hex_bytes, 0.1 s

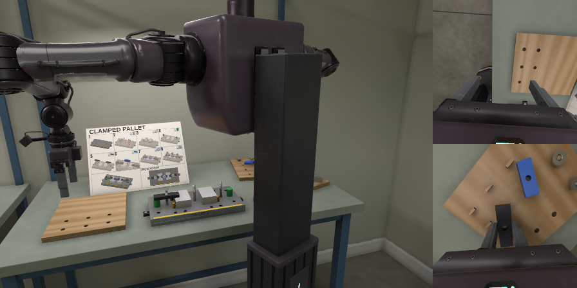R 214 462 1321, -4 99 12, 57 -8 81, 28. L -437 330 780, 0 100 0, -25 0 97, 102. Base. Camera 525, -1 27 96, 100 2 0

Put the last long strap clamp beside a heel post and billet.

8187027988107E475AFFC800800800800800800136800800800
